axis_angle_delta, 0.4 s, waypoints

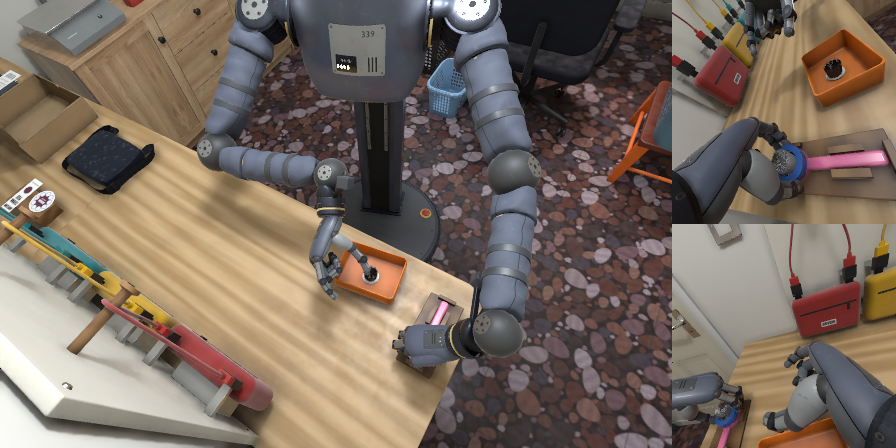R 569 60 140, 50 65 -58, 80 -60 0, 49, tips 15 3 124, 15 90 125, 6 43 74, -10 40 66, -21 39 60. L 649 224 40, 1 0 -100, -9 100 0, 48, tips 15 -14 124, 24 -76 125, 7 -77 125, -10 -43 56, -22 -42 51. Base. Camera 866 192 871, -49 -22 -84, -23 97 -12

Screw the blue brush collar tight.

right position: 0.0 0.0 0.0; thumb: 0.0 -0.1 0.0; index: 0.0 0.0 0.0; middle: 0.0 0.0 0.0; ring: 0.0 0.0 0.0; little: 0.0 0.0 0.0
left position: 0.0 0.1 0.0; rotation: -0.09 0.01 -1.00 3.0; gripper: 3.3; thumb: 0.0 -2.4 -0.4; index: -0.2 1.1 -0.2; middle: -0.1 1.2 -0.3; ring: 0.0 0.0 0.0; little: 0.1 0.0 0.1
base: 0.0 0.0 0.0
